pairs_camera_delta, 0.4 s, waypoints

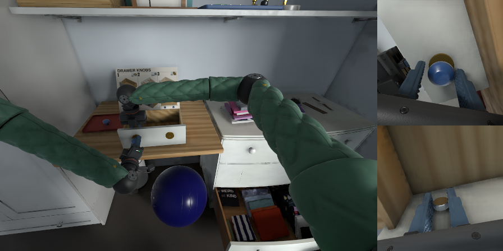R -256 41 743, 0 81 58, 99 -7 10, 22. L -247 78 694, -12 -58 81, -60 69 40, 46. Base. Camera 533, 0 -81 -58

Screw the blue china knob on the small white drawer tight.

R: position x=-1 y=+0 z=+0 rotation rx=-0.1 ry=+0.0 rz=+0.0 grip=-22 | L: position x=-1 y=+1 z=+0 rotation rx=+5.1 ry=+26.2 rz=-37.0 | base forward=+0 left=+0 turn_left=+0.0
